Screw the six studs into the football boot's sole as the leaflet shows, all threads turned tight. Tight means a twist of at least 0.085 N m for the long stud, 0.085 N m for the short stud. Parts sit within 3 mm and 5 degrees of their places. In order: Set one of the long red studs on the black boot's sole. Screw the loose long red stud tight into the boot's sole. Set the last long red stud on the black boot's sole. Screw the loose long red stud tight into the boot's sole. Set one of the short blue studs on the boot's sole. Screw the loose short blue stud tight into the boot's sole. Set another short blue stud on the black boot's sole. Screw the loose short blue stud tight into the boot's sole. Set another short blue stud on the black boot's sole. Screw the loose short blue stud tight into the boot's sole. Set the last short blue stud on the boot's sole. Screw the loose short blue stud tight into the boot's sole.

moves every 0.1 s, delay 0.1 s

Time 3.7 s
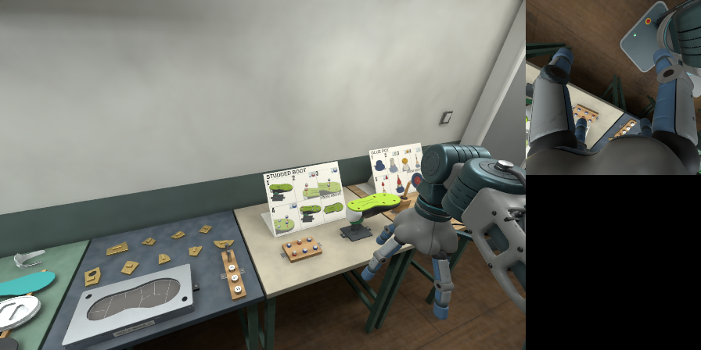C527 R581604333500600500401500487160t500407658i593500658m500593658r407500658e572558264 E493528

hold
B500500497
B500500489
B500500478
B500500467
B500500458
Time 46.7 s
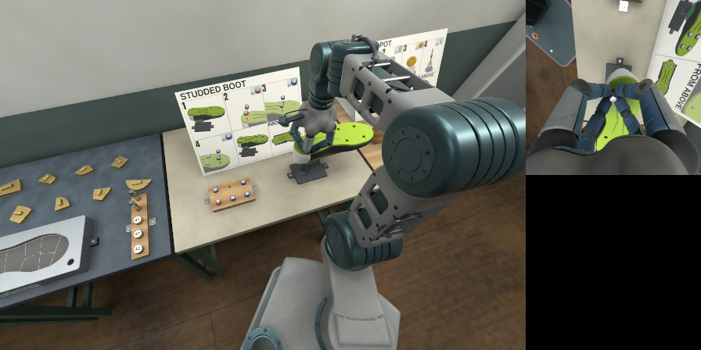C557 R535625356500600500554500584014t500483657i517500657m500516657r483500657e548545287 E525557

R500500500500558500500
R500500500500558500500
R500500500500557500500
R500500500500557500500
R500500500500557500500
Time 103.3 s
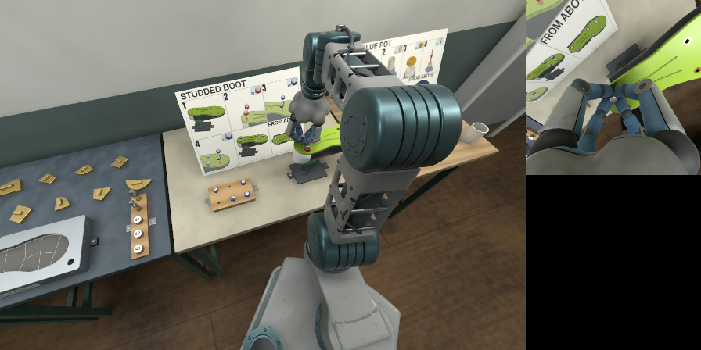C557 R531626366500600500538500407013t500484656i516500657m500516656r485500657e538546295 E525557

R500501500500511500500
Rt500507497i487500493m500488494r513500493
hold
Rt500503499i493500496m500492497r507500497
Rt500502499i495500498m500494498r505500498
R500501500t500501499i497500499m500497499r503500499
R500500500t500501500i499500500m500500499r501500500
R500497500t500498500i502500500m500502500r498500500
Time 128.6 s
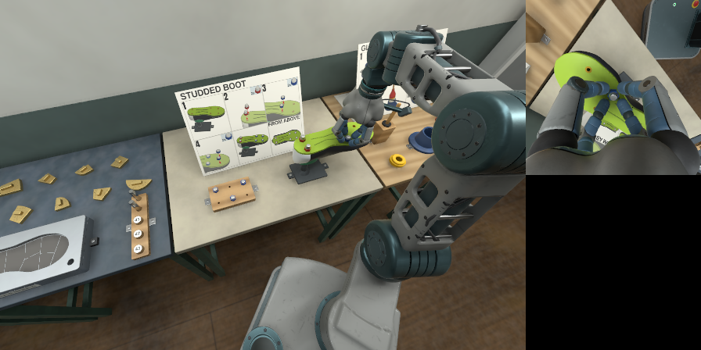C557 R567625365500600500414500450026t500478657i523500657m500522657r477500657e571547295 E525557

R500499500500442500500
R500500500500443500500
R500500500500453500500t500504500i496500500m500495500r504500500
R500500499500470500500
R500500500500485500500t500505500i496500500m500495500
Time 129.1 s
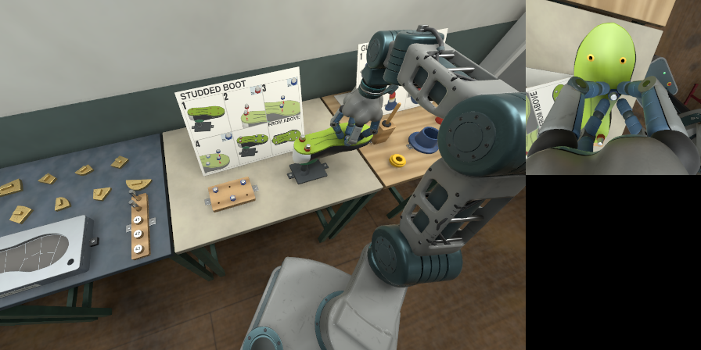C557 R567625365500600500482500402020t500480657i520500657m500519657r480500657e573548295 E525557

R500500500t500505500i496500500m500495500r504500500
Rt500505500i496500500m500495500r504500500
Rt500499500i501500500m500500499r504500500
Rt500502499i497500499m500496498r503500499
R501501500500504500500t500506497i492500496m500491495r507500496
R501501500500523500500t500505498i494500497m500493497r504500497
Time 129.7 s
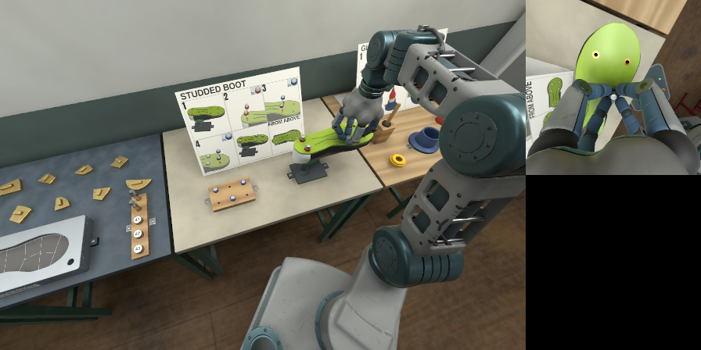C557 R567625366500600500487500401016t500483658i519500658m500518658r483500658e573548295 E525557

R500501500500544500500
R500500500500555500500i495500498m500493497r505500498
R500500500500557500500t500504498i494500498m500492497r506500498
R500500500500558500500t500505497i493500497m500492496r507500497
R500500500500558500500
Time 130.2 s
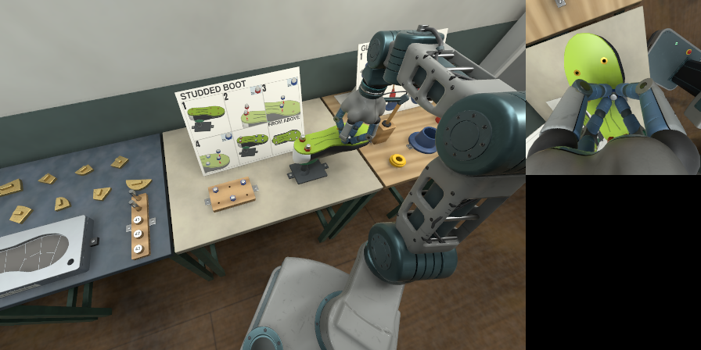C557 R567625366500600500418500443014t500484657i518500657m500517658r483500657e571547295 E525557

R500500500500557500500t500505498r506500497
R500500500500557500500
R500500500500558500500
R500500500500558500500
R500500500500557500500
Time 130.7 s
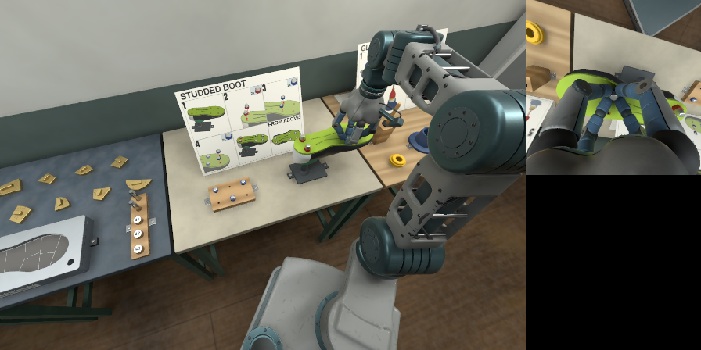C557 R567625366500600500409500542014t500484657i518500657m500517657r483500657e567547294 E525557

R500500500500557500500
R500500500500557500500
R500500500500557500500
R500500500500558500500
R500500500500558500500
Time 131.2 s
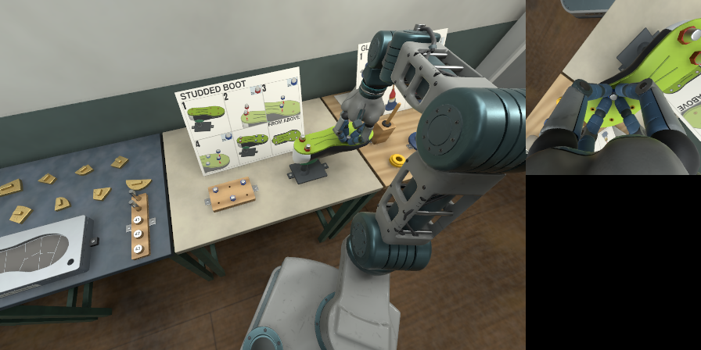C557 R567625365500600500489500599014t500484657i518500657m500517657r483500657e563546295 E525557

R500500500500557500500
R500500500500557500500
R500500500500557500500
R500500500500558500500
R500500500500558500500
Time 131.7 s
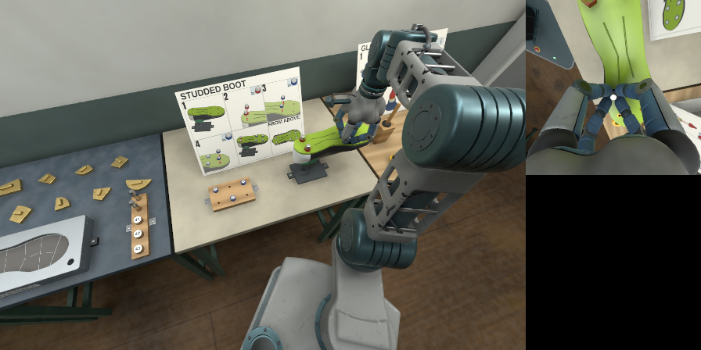C557 R567625365500600500580500560014t500484657i518500657m500517657r483500657e558546295 E525557

R500500500500557500500
R500500500500557500500
R500500500500557500500
R500500500500557499500
R500500500500558499500
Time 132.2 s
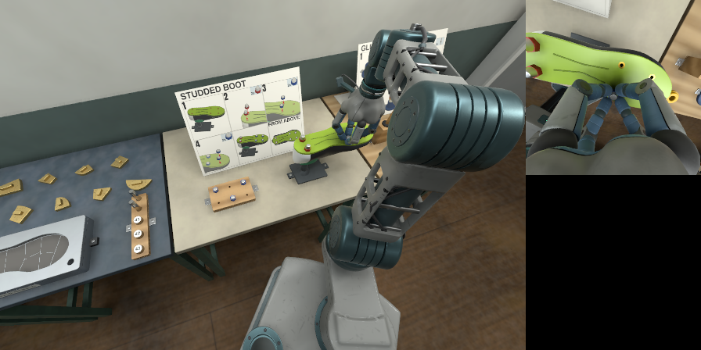C557 R567625365499600500593500462014t500484657i518500657m500517657r483500657e553546296 E525557

R500500500500558499500
R500500500500557500500
R500500500500557500500
R500500500500554500500t500504498i495500498m500494498r505500498
R500500500500539499500t500501499i498500499m500498499r502500499
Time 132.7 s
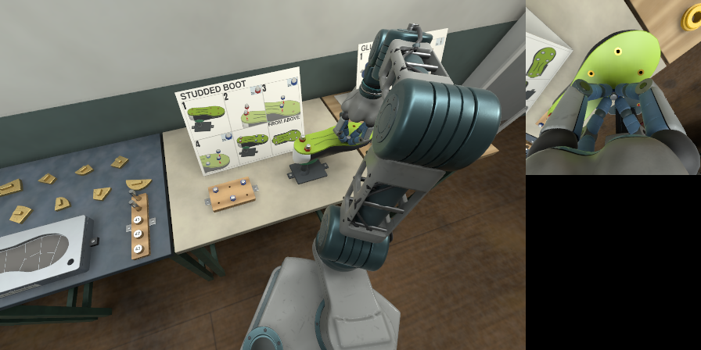C557 R567625365499600500515500401014t500484657i518500657m500517657r483500657e548547297 E525557

R500500500500522499500t500499500i501500500m500501500r499500500
R500500500500509500500t500497500i503500500m500503500r497500500
R500500500500503500500t500496500i505500500m500505500r495500500
Ri504500500
R500500500t500497500i502500500r498500500
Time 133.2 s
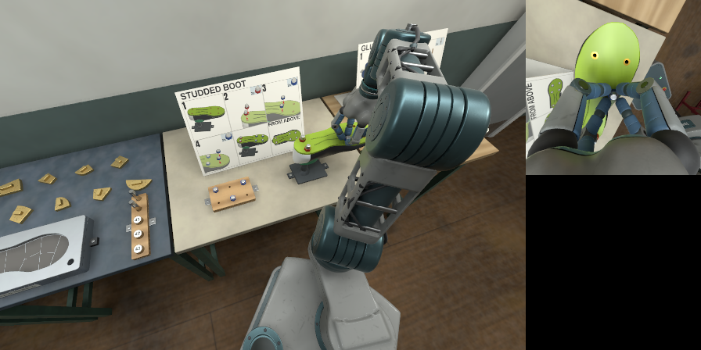C557 R567625365500600500485500401021t500480657i521500657m500521658r480500657e547547297 E525557

Rr499500500
R500500500500487500500
R500500500500466500500
R501500500500449500500
R501500500500443500500
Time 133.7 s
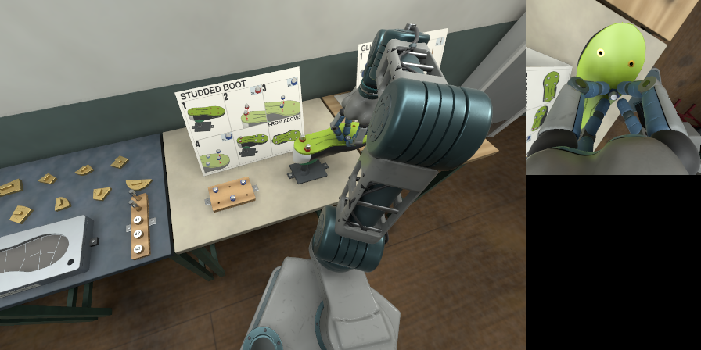C557 R567625366500600500516500401025t500478657i523500657m500523658r478500657e549547297 E525557

R500500500500443500500
R500499500500443501500
R500499500500442501500
R500500499500442500500
R500500499500443500500
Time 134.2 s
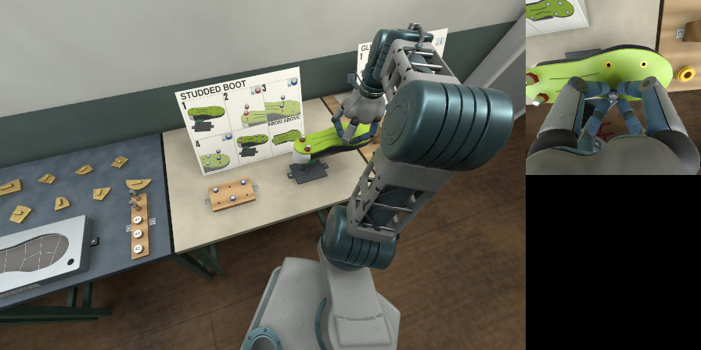C557 R567625366500600500593500464026t500478657i523500657m500523658r478500657e553546296 E525557

R500500500500443500500
R501500500500443500500
R500500500500443500500
R500500500500443500500
R500500500499442500500
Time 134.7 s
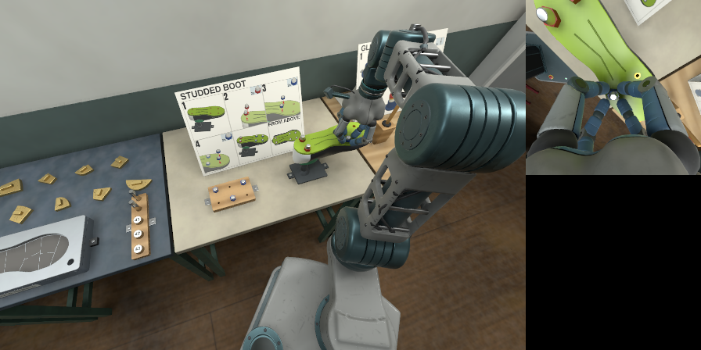C557 R567625366501600500572499569026t500478657i523500657m500523658r478500657e558546295 E525557

R500500500499442500500
R500500500500443501500
R501500500500443501500
R501500500500443500500
R500500500500443500500
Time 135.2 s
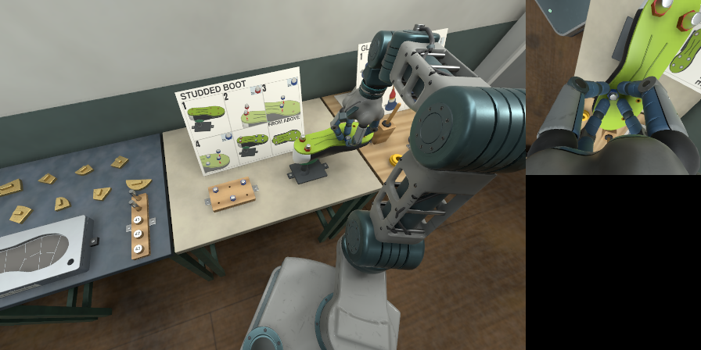C557 R567625366500600500487500599026t500478657i523500657m500523658r478500657e563546295 E525557

R499500500500443500500
R500500500500443500500
R500500500500442500500
R500500500500442500500
R500500500500443500500
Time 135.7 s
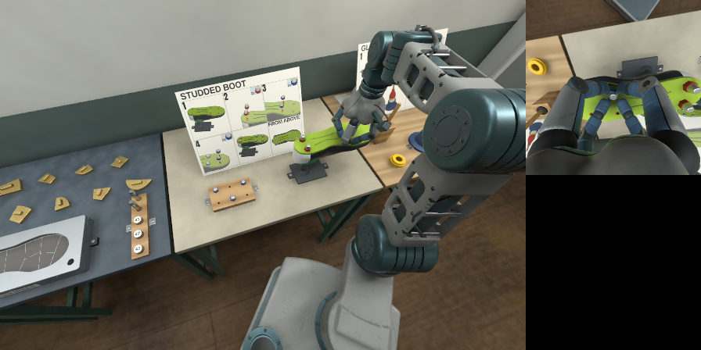C557 R567625365500600500408500539026t500478657i523500657m500523658r478500657e568547295 E525557

R500500500500443500500
R500500500500443500500
R500499500500443500500
R500499500500443500500
R501500500500443500500
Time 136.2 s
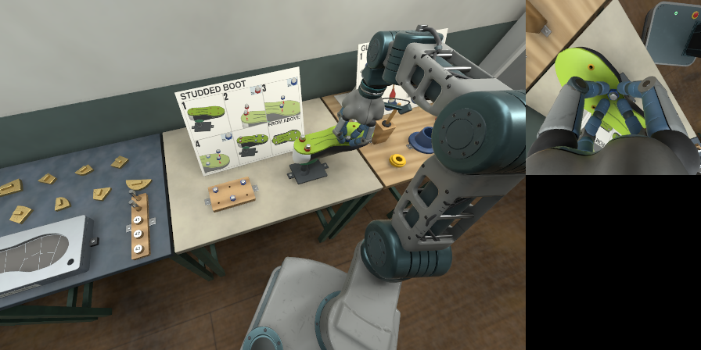C557 R567625366500600500419500441026t500478657i523500657m500523658r478500657e571547295 E525557

R501501500500443500500
R500500500501452501500t500505500i495500500m500494500r504500500
R499500499500469501500
R500500499500486500500t500505500i495500500r504500500
R500501500500495500500t500505500i495500500m500494500r504500500
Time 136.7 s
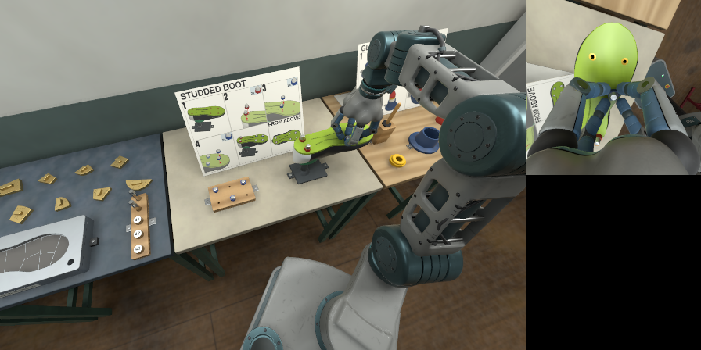C557 R567625365500600500485500401017t500482658i519500658m500518658r481500657e573548295 E525557

Rt500500499i499500500m500499499r504500500
Rt500501499i498500499m500498499r501500500
Rt500504497i494500496m500493496r505500497
R500500500500504500500t500505498i493500497
R500500500500523500500i494500497
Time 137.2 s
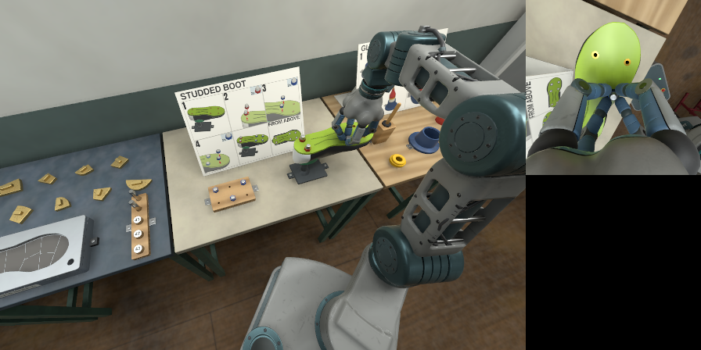C557 R567625365500600500486500401015t500483657i517500657m500517658r482500657e573548295 E525557

R500500500500544500500t500504499i495500498
R500500500500555500500i494500498r505500498
R500500500500558500500t500505498i494500497m500493496r506500497
R500500500500558500500i493500497m500492496
R500500500500557500500m500491496r507500497
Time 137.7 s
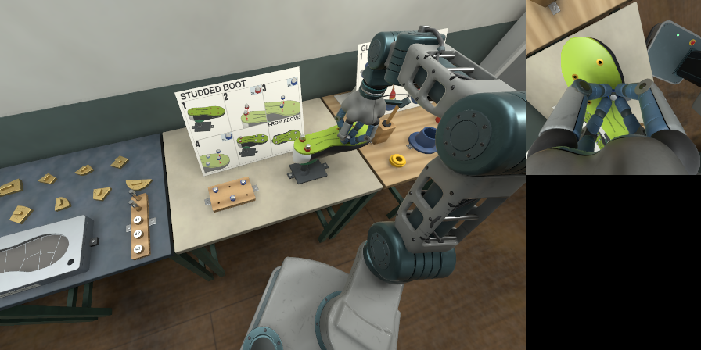C557 R567625365500600500412500452015t500483657i517500657m500517657r483500657e571547294 E525557

R500500500500557500500t500505498i493500497
R500500500499558500500
R500500500499558500500
R500500500500557500500
R500500500500557500500
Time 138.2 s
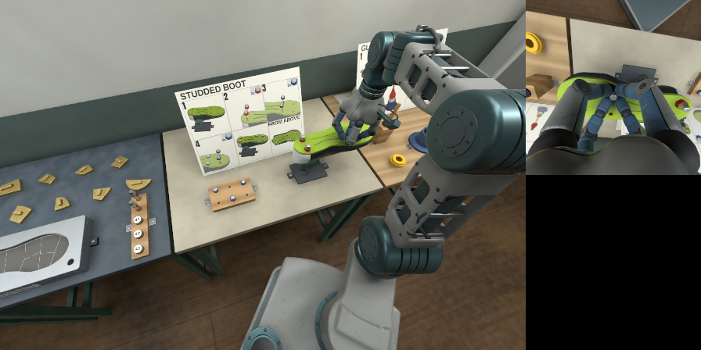C557 R567625365500600500414500551014t500483657i517500657m500517657r483500657e567547294 E525557

R500500500500557500500
R500500500500558500500
R500500500500558500500
R500500500500557500500
R500500500500557500500
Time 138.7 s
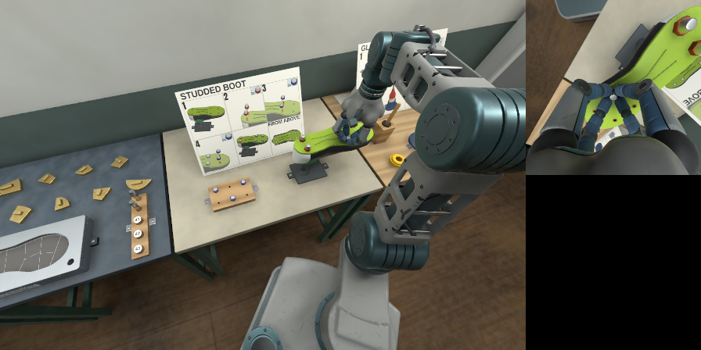C557 R567625365500600500499500600014t500483657i517500657m500517658r483500657e563546295 E525557

R500500500500557500500
R500500500500557500500
R500500500500558500500
R500500500500558500500
R500500500500557500500
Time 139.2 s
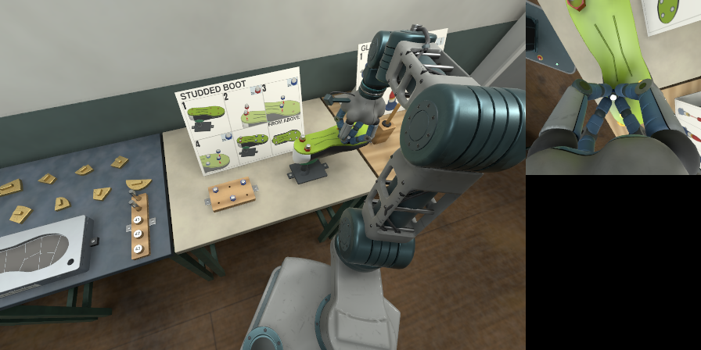C557 R567626365500600500586500551014t500483657i517500657m500517658r483500657e557546295 E525557

R500500500500557500500
R500500500500557500500
R500500500500558500500
R500500500500558500500
R500500500500557499500
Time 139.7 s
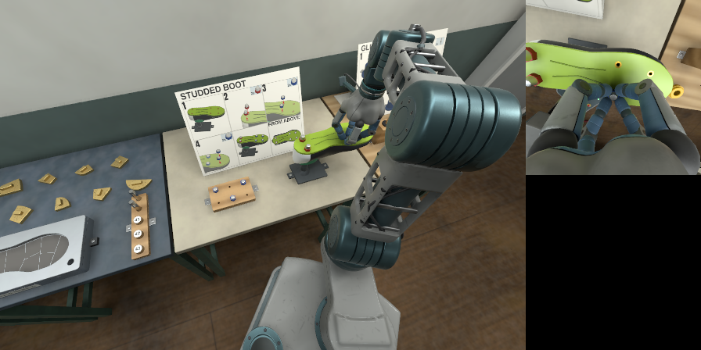C557 R567626365499600500588500452014t500483657i517500657m500517658r483500657e553546296 E525557

R500500500500557499500
R500500500500557500500
R500500500500557500500
R500500500500555499500t500504498i494500497m500494497r505500497
R500500500500540499500t500501499i498500499m500498499r502500499
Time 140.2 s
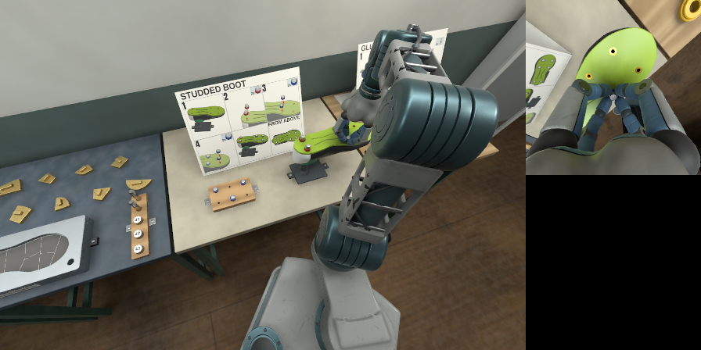C557 R567626365500600500505500400014t500483657i517500657m500517658r483500657e548547297 E525557

R500500500500522500500t500499500i501500500m500501500r499500500
R500500500500509500500t500497500i503500500m500503500r497500500
Rt500496500i505500500m500504500r495500500
Ri504500500r496500500
Rt500497500m500503500r498500500
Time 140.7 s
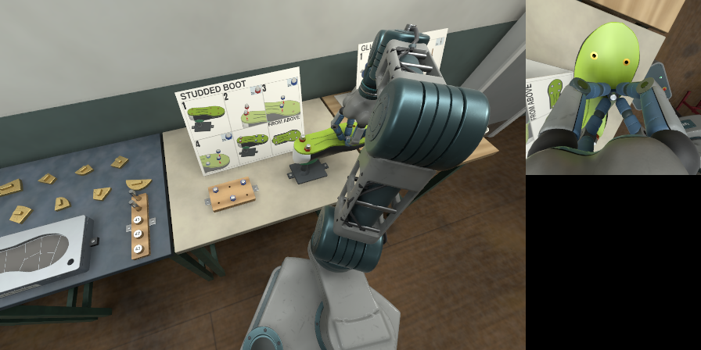C557 R567626365500600500485500401022t500479657i521500657m500521658r479500657e547547298 E525557

hold
R500499500500487500500
R500499500500465500500r500500501
R501499500500449500500
R501499500500443500500
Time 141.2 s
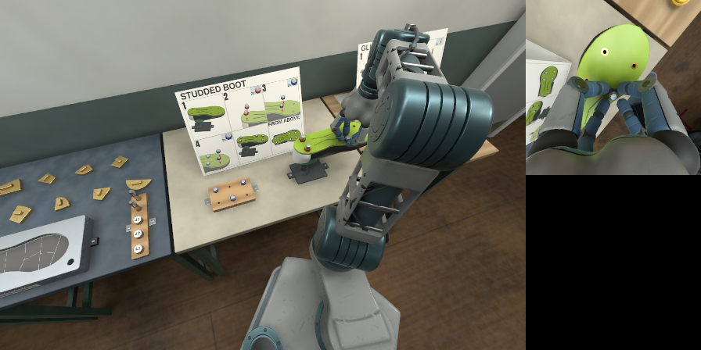C557 R567625366500600500527500404026t500478657i522500658m500522658r478500658e549547297 E525557

R500499500500443500500
R500500500500443501500
R500500500500442501500
R501500500500442500500
R500500499500443500500
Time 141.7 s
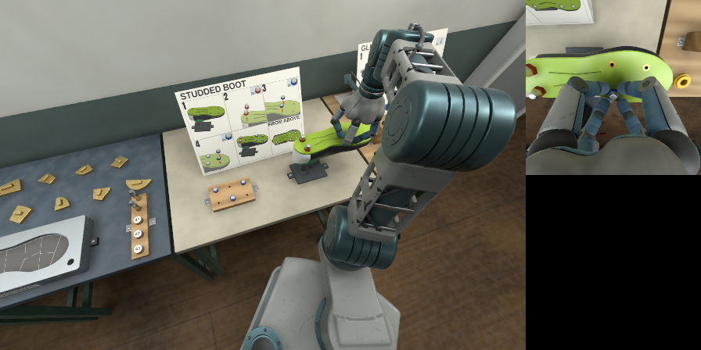C557 R567625366500600500597500474026t500478657i522500658m500522658r478500658e553546296 E525557

R500500499500443500500
R500500500500443500500
R500500500500443500500
R500500500499442500500
R501500500499442500500
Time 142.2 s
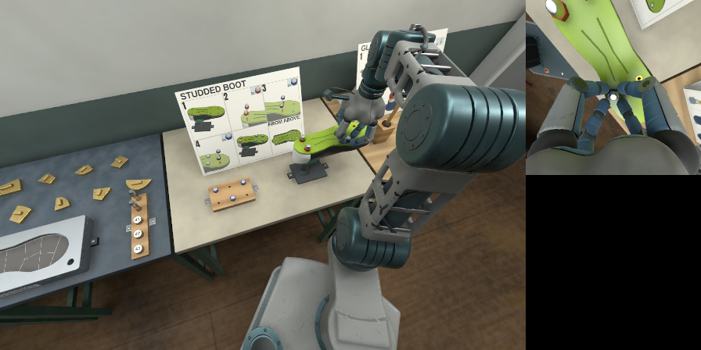C557 R567625365501600500571500570026t500478657i522500658m500522658r478500658e558546295 E525557

R501500500500443501500
R500500500500443501500
R500500500500443500500
R500500500500443500500
R500500500500443500500
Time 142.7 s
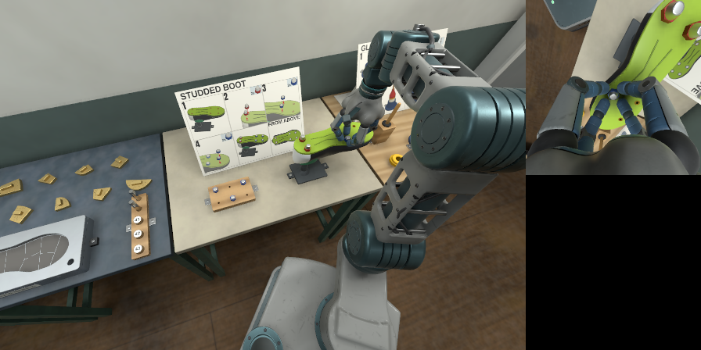C557 R567625365500600500476500597026t500478657i522500658m500522658r478500658e563546295 E525557

R500500500500442500500
R500500500500442500500
R500500500500443500500
R500500500500443500500
R500500500500443500500
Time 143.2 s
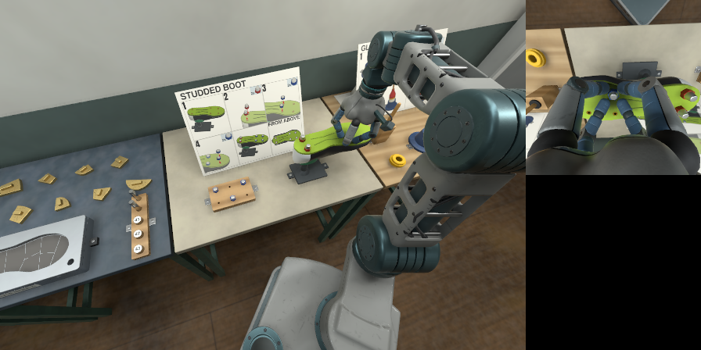C557 R567625365500600500402500519026t500478657i522500658m500522658r478500658e568547295 E525557

R500500500500443500500
R500500500500443500500
R500500500500442500500
R500499500500442500500
R500500500500443500500
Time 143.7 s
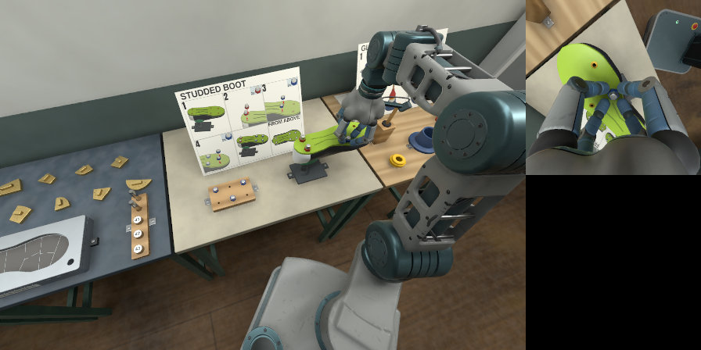C557 R567625366500600500427500432026t500478657i522500658m500522658r478500658e571547295 E525557

R500502500500443500500
R500502500500452501500t500505500i495500500m500494500r506500500
R500501500500470501500
R501501499500486500500t500505500i495500500r505500500
Rt500505500i495500500r506500500
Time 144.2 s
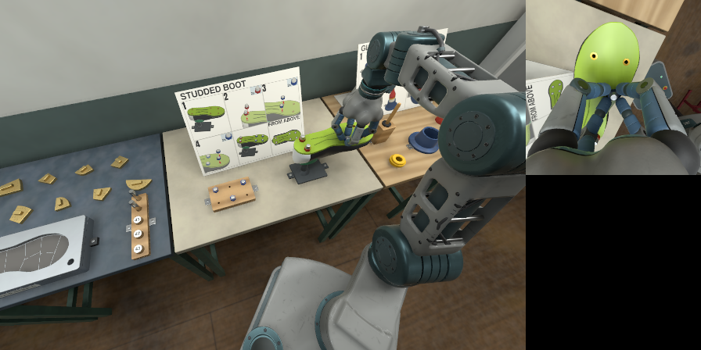C557 R567626366500600500487500401018t500482658i519500658m500519658r483500658e573548295 E525557

R500501500500499500500t500505500i499500500m500499499r501500500
Rt500504498i493500496m500492496r507500496
Rt500508495i486500492m500484492r514500492
R500502499500505500500t500511493i480500489m500479489r520500489
R501501500500523500500
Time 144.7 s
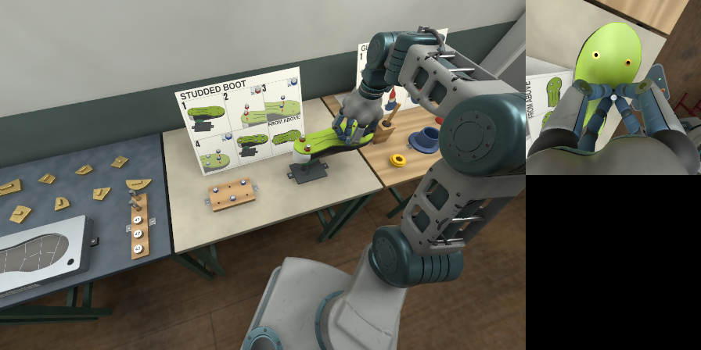C557 R567626366500600500486500401014t500484657i517500657m500517657r484500657e573548295 E525557

R501501500500544500500i482500490m500481490r518500490
R500501500500555500500
R500501500500557500500
R500501500500558500500
R500501500500558499500
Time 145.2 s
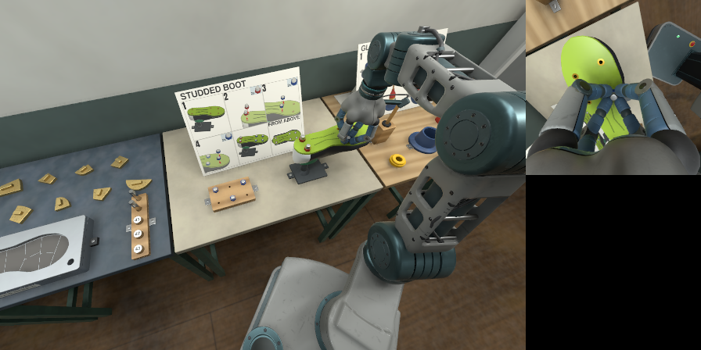C557 R567626366499600500413500450013t500484657i517500657m500517657r484500657e571547295 E525557

R500501500499558499500
R500501500499557500500
R500501500500557500500
R500501500500558500500
R500501500500558500500
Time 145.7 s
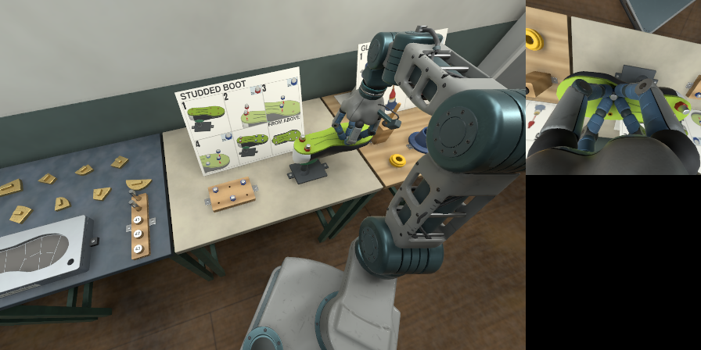C557 R567626366500600500412500548013t500484657i517500657m500516657r484500657e567547295 E525557

R500501500500557500500
R500501500500557500500
R500501500499558500500
R500501500499558500500
R500501500499557500500
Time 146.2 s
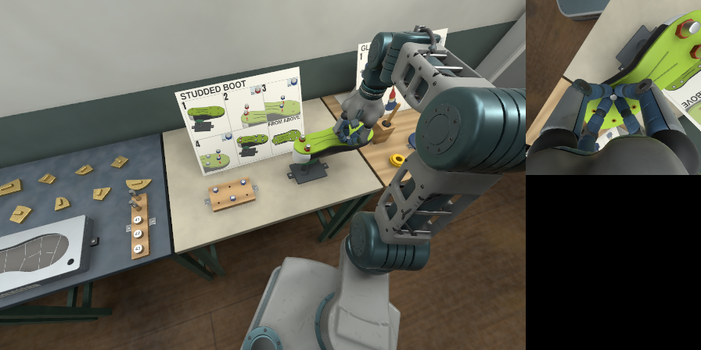C557 R567626365500600500496500600013t500484657i517500657m500516657r484500657e563546295 E525557

R500501500500557500500
R500501500500558500500
R500501500500558500500
R500501501500557500500
R500501501500557500500
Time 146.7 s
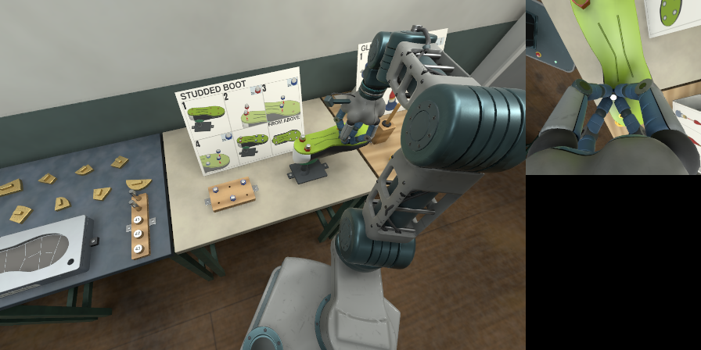C557 R567626365500600500583500555013t500484657i517500657m500516657r484500657e558546295 E525557

R500501501500558500500
R500501500500558500500
R500501500500557500500
R500501500500557500500
R500501501500557500500
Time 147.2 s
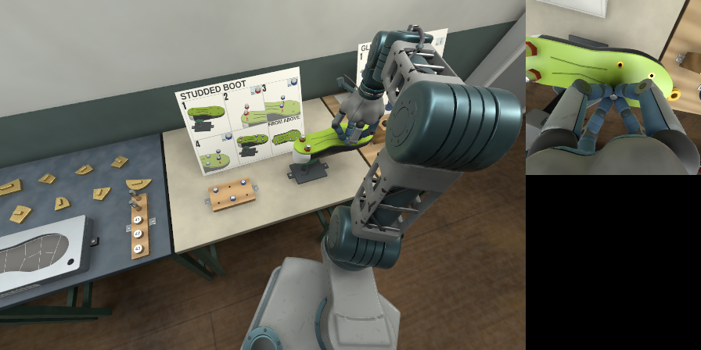C557 R567626365500600500591500458013t500484657i517500657m500516657r484500657e553546296 E525557

R500502500500558500500
R500502500501557500500
R500502500501551500500
R500502500500545500500
R500502500500537500500i483500491m500483491
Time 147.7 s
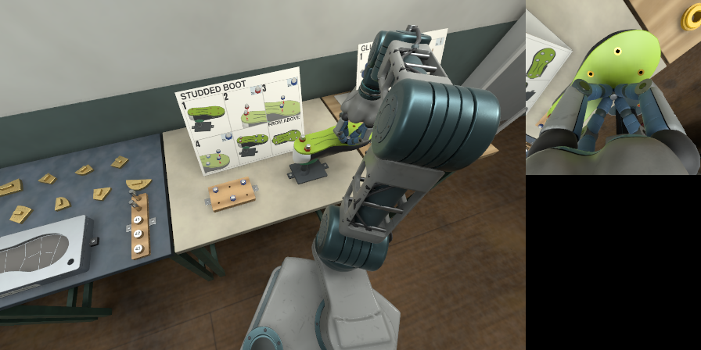C557 R567626366500600500519500402013t500484657i516500657m500516657r484500657e549547297 E525557

R500502500500531500500
R500502500500524500500
R501502501500518500500e487503504
R501502500500511500500
hold
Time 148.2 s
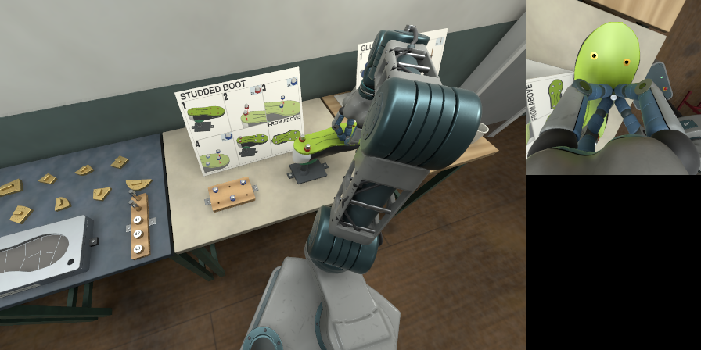C557 R567626366500600500481500402014t500484657i517500657m500517658r485500657e545547298 E525557

hold
hold
R501500500t500507497i490500495m500488495r510500495
R501498500t500501499i498500499m500498499r502500499
R501495500t500498500i502500500m500502500r498500500
R501490500t500499500i501500500m500500499r499500500e495500500
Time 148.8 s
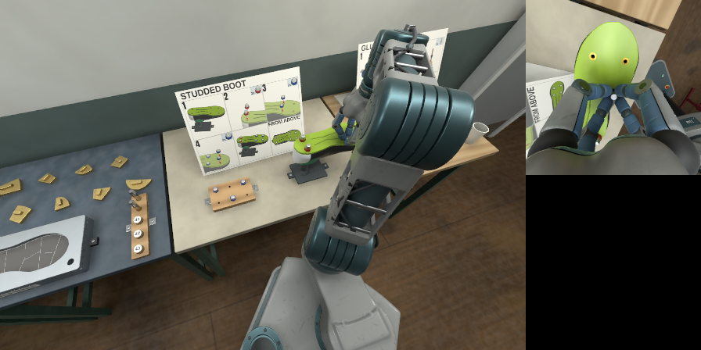C557 R567625366500600500480500402015t500483657i517500657m500518658r485500657e544547298 E525557

R500485500t500497500i503500500m500503500r497500500e495500499
R499482500t500489501i511500501m500511500r488500501
R500487500t500489500i511500500m500511500r487500500
Ri509500501
R500500500t500496500i505500500r494500500
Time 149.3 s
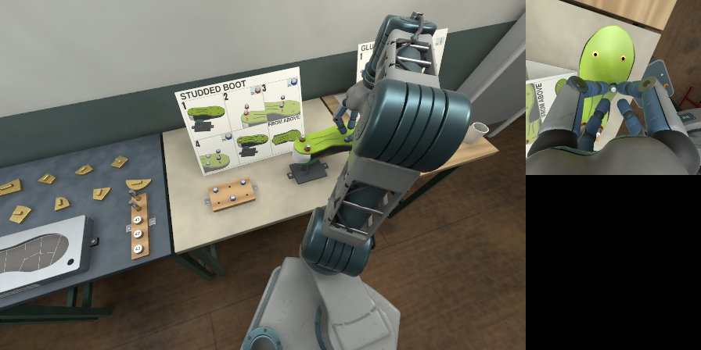C557 R567619366500600500480500402035t500473657i526500657m500527658r475500657e543547298 E525557

hold
hold
Rt500496501i506500502m500504501r494500502
Rt500481505i521500505m500519505r476500506
Rt500460506i564500499m500542506r442500502
Rt500446500i576500489m500551501r420500486
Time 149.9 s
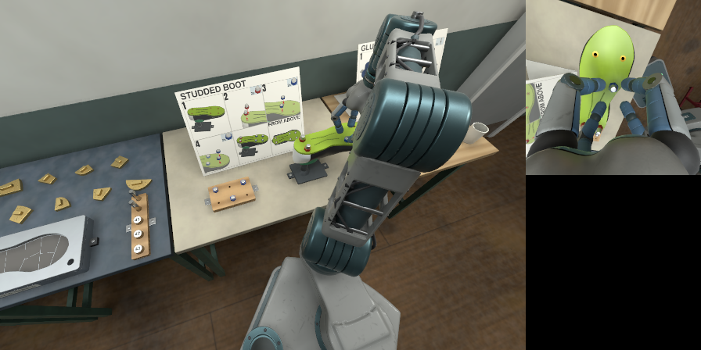C557 R567619365500600500480500402059t500460660i540500661m500538660r459500661e543547298 E525557

Rt500457496i568500482m500549495r434500482
Rt500472494i540500482
Ri519500488r482500489
Ri511500491m500506498r489500491
Ri507500494r491500492
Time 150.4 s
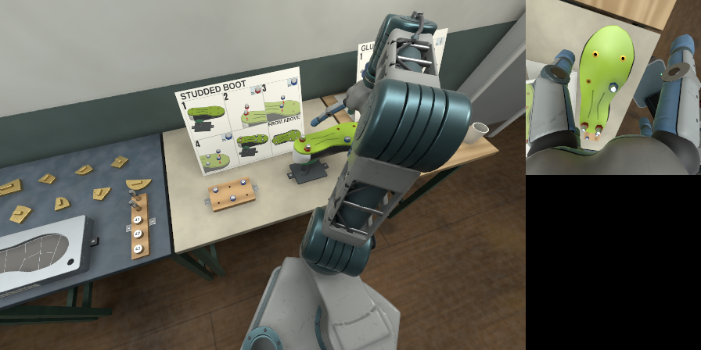C557 R567619365500600500480500402160t500407658i617500644m500592658r384500645e543547298 E525557

R498496499500495500500t500512500i506500495m500488500
R494488498500486500500m500488500
R486484493500476500500t500511500m500489500
R476486487500466500500t500510499m500490499
R466492479500457500500t500511500m500489500
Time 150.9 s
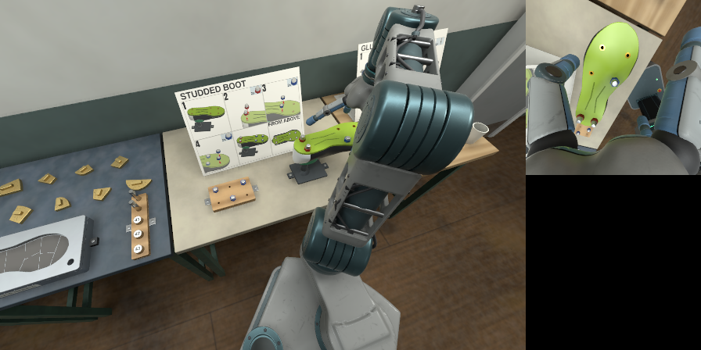C557 R563614363500600500504500400143t500419658i624500638m500581658r376500638e541546293 E525557

R461498472500451500500t500511500m500489500
R459504467500447500500t500512500m500489500
R459507466499445500500t500511500m500489500
R459510467499445500500t500511500m500489500
R458513469499446500500t500512500m500489500
